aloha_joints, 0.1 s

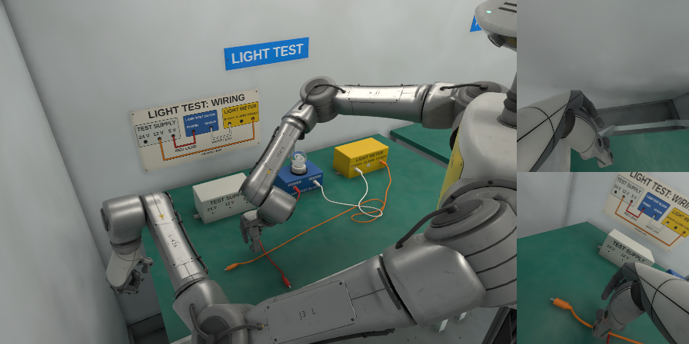R joints 84 25 -100 92 -130 79 -46, 591 -17 51, 6 11 -99, 83 -56 -2, 8, tips 17 33 122, 18 68 124, 7 47 80, -10 43 71. L joints 48 29 -27 75 39 -103 109, 745 257 109, -1 -54 -84, -19 -83 53, 9, tips 17 -33 122, 18 -69 124, 7 -47 80, -11 -43 71. Torso joints 772. Base. Camera 173 632 777, 43 -74 -52, -88 -48 -4
[0.831, 0.501, -0.472, 1.317, 0.688, -1.791, 1.905, 0.08, 0.017, -0.033, 0.122, 0.018, -0.069, 0.124, 0.007, -0.047, 0.080, -0.011, -0.043, 0.071, 1.469, 0.441, -1.741, 1.612, -2.270, 1.376, -0.806, 0.08, 0.017, 0.033, 0.122, 0.018, 0.068, 0.124, 0.007, 0.047, 0.080, -0.010, 0.043, 0.071, 0.772, 0.000, 0.000, 0.000]

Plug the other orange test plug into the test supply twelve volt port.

[0.831, 0.501, -0.472, 1.318, 0.688, -1.792, 1.905, 0.09, 0.017, -0.033, 0.123, 0.018, -0.069, 0.124, 0.007, -0.047, 0.080, -0.011, -0.043, 0.071, 1.467, 0.386, -1.738, 1.544, -2.289, 1.349, -0.836, 0.08, 0.017, 0.033, 0.122, 0.019, 0.068, 0.123, 0.007, 0.047, 0.080, -0.010, 0.043, 0.071, 0.772, 0.000, 0.000, 0.000]
